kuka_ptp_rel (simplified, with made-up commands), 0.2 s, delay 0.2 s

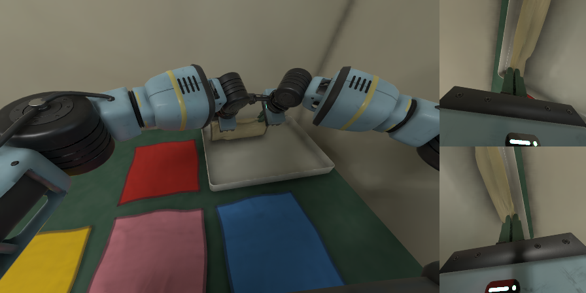R joints 122 40 -89 90 64 -67 -38, 688 -211 108, 57 6 -82, 82 5 57, 2. L joints 127 -3 -98 63 65 -76 -13, 673 -55 106, 56 5 -83, -82 -8 -56, 2. Torso joints 338. Base. Head -5 45. Camera 217 -7 441, 70 -6 -71, -9 -100 0

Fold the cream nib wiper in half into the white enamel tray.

R: PTP_REL {A1 -0.25, A2 0.26, A3 0.04, A4 0.39, A5 0.14, A6 0.00, A7 0.14}
R: GRIP(0.0)
L: PTP_REL {A1 -0.23, A2 0.22, A3 -0.06, A4 0.58, A5 -0.06, A6 -0.12, A7 0.35}
L: GRIP(0.0)
